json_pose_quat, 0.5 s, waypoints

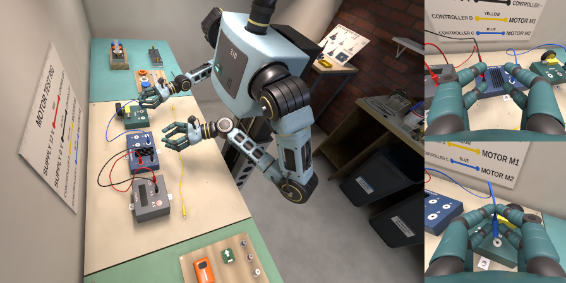R 374 -239 111, 93 25 -25, 30 -93 19, 0, tips 19 -7 130, 19 7 130, -19 11 132, -19 -11 132. L 317 43 155, 91 -26 -33, -24 -97 9, 25, tips 18 21 131, 19 -20 131, -19 -21 131, -19 21 131. Base. Camera 422 521 703, -36 -57 -74, -92 35 18
{"right": {"position": [0.374, -0.239, 0.111], "rotation": [0.020, -0.770, -0.181, -0.612], "gripper": 0.000, "thumb": [0.019, -0.007, 0.130], "index": [0.019, 0.007, 0.130], "middle": [-0.019, 0.011, 0.132], "ring": [-0.019, -0.011, 0.132]}, "left": {"position": [0.317, 0.043, 0.155], "rotation": [0.108, 0.811, -0.072, 0.570], "gripper": 0.025, "thumb": [0.018, 0.021, 0.131], "index": [0.019, -0.020, 0.131], "middle": [-0.019, -0.021, 0.131], "ring": [-0.019, 0.021, 0.131]}, "base": [0.000, 0.000, 0.000]}

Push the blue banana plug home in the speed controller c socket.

{"right": {"position": [0.343, -0.206, 0.085], "rotation": [-0.005, -0.824, -0.406, -0.396], "thumb": [0.019, -0.004, 0.129], "index": [0.019, 0.003, 0.129], "middle": [-0.019, 0.003, 0.129], "ring": [-0.019, -0.003, 0.129]}}
